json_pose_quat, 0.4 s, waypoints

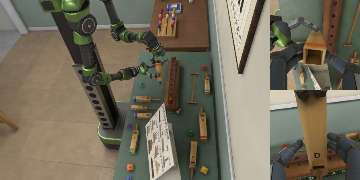R 435 -15 234, 99 -13 -5, -13 -99 -2, 52, tips 0 -35 145, 12 35 146, -12 35 146. L 444 -21 327, -4 2 -100, 99 -10 -5, 33, tips 0 24 144, 12 -26 146, -12 -26 146. Base. Camera 634 -1222 1481, -21 62 -76, 98 16 -14
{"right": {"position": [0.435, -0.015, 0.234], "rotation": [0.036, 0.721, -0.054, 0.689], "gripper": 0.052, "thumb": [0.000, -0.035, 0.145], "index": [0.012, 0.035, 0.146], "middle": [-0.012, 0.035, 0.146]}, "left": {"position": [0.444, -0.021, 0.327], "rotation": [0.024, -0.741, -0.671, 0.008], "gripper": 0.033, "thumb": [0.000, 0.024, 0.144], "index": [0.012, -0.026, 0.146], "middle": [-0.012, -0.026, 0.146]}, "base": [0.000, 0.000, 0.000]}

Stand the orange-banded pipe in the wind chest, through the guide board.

{"right": {"position": [0.424, -0.013, 0.234], "rotation": [0.034, 0.722, -0.056, 0.688], "gripper": 0.055, "thumb": [0.000, -0.036, 0.145], "index": [0.012, 0.036, 0.146], "middle": [-0.012, 0.036, 0.146]}, "left": {"position": [0.443, -0.020, 0.329], "rotation": [0.027, -0.738, -0.675, 0.005], "gripper": 0.019, "thumb": [0.000, -0.002, 0.134], "index": [0.012, -0.002, 0.137], "middle": [-0.012, -0.002, 0.137]}}
